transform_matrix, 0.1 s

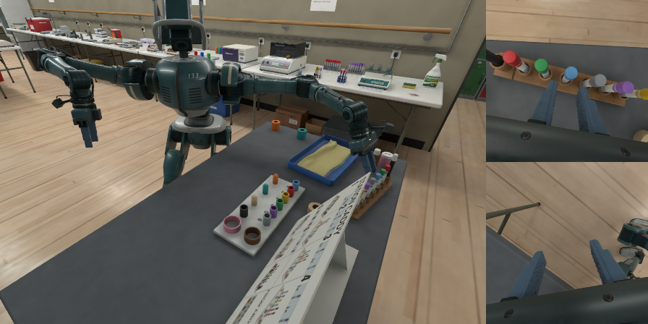R 427 -243 913, 18 0 -98, -92 -35 -17, 60. L 399 751 855, 32 39 -86, 76 -65 -1, 27. Base. Camera 1140 371 1333, -83 -8 -55, -10 99 1
right matrix: 0.345 -0.922 0.177 0.427 -0.937 -0.350 0.004 -0.243 0.058 -0.167 -0.984 0.913; gripper: 0.060
left matrix: 0.562 0.761 0.323 0.399 0.654 -0.648 0.389 0.751 0.506 -0.008 -0.863 0.855; gripper: 0.027
base: 0.000 0.000 0.000

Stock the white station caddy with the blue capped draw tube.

left matrix: 0.562 0.761 0.323 0.400 0.654 -0.648 0.389 0.752 0.506 -0.008 -0.863 0.854
